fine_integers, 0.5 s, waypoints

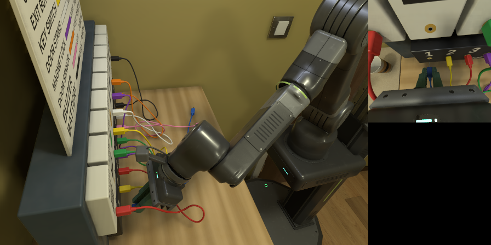R 721 172 94, 59 -4 -81, -7 -100 0, 13. Camera 746 486 643, -26 -69 -68, -96 29 7
72101,17161,9359,29664,-1057,9638,1266

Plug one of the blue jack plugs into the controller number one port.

72484,17045,8959,29656,-1130,9664,0
